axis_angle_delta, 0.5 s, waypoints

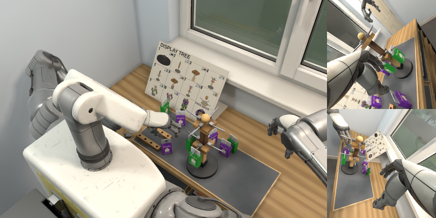R 568 -243 353, 0 0 -100, 64 77 0, 82, tips 11 2 134, 26 99 135, 7 100 135, -11 43 71. L 471 160 196, 32 -8 -94, -56 79 -26, 54, tips 13 -16 134, 26 -86 136, 7 -86 136, -11 -43 71. Base. Camera -140 -380 1192, 51 47 -72, 63 -77 -5

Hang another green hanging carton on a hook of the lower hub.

right position: 0.0 0.0 0.0; thumb: 0.0 -0.1 0.0; index: 0.0 0.0 0.0; middle: 0.0 0.0 0.0; ring: 0.0 0.0 0.0
left position: 8.2 10.1 -2.4; rotation: -0.49 0.47 0.74 34.1; gripper: 5.4; thumb: 0.0 0.0 0.0; index: 0.0 0.0 0.0; ring: 0.0 0.0 0.0
base: 0.0 0.0 0.0
